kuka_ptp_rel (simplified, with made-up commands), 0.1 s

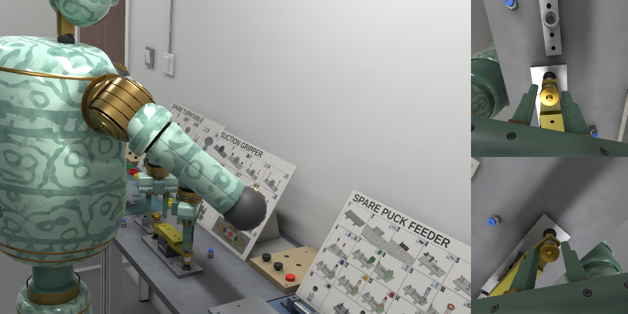R joints 47 38 -78 122 87 -114 -18, 308 -131 88, 0 0 -100, -72 -69 0, 34. L joints 88 18 -121 109 92 -73 -1, 343 65 88, 0 0 -100, 88 -47 0, 34. Torso joints 408. Base. Camera -519 -1181 741, 65 70 -30, 75 -66 7

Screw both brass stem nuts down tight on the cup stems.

R: PTP_REL {A1 0.24, A2 -0.02, A3 -0.28, A4 -0.19, A5 -0.03, A6 0.29, A7 -12.71}
L: PTP_REL {A1 0.03, A2 0.01, A3 -0.18, A4 0.07, A5 -0.16, A6 0.18, A7 12.76}
